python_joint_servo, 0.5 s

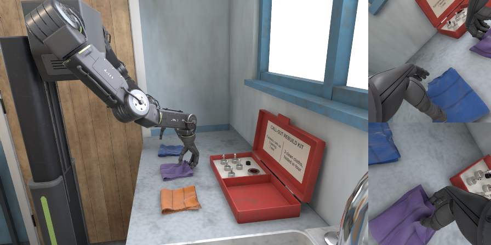R joints 31 -9 -55 45 20 -68 29, 417 53 30, -52 -17 -84, 80 26 -54, 27, tips 13 19 105, 18 59 105, 3 59 105, -11 56 103, -23 62 92. L joints 6 60 -59 108 -5 -43 79, 369 277 81, 0 0 -100, -100 -1 0, 81, tips 12 10 103, 18 -89 104, 3 -89 105, -11 -90 102, -23 -87 86. Torso joints 937. Base. Camera 348 -926 514, 8 96 -28, 99 -9 -5
right.servo_j([0.541, -0.149, -0.966, 0.792, 0.343, -1.188, 0.501])
right.gripper.move(0.027)
right.move_thumb(0.013, 0.019, 0.105)
right.move_index(0.018, 0.059, 0.105)
right.move_middle(0.003, 0.059, 0.105)
right.move_ring(-0.011, 0.056, 0.103)
right.move_little(-0.023, 0.062, 0.092)
left.servo_j([0.102, 1.046, -1.024, 1.879, -0.089, -0.755, 1.379])
left.gripper.move(0.081)
left.move_thumb(0.012, 0.010, 0.103)
left.move_index(0.018, -0.089, 0.104)
left.move_middle(0.003, -0.089, 0.105)
left.move_ring(-0.011, -0.090, 0.102)
left.move_little(-0.023, -0.087, 0.086)
torso.move(0.937)
base.move(0.000, 0.000, 0.000)

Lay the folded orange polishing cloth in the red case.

right.servo_j([0.592, -0.133, -1.071, 0.774, 0.445, -1.167, 0.542])
right.move_thumb(0.013, 0.020, 0.105)
right.move_index(0.017, 0.059, 0.106)
right.move_ring(-0.011, 0.059, 0.103)
right.move_little(-0.023, 0.061, 0.092)
left.servo_j([0.102, 1.048, -1.024, 1.882, -0.088, -0.757, 1.379])
left.move_thumb(0.013, 0.011, 0.103)
left.move_middle(0.003, -0.090, 0.105)
left.move_little(-0.023, -0.088, 0.086)
torso.move(0.936)
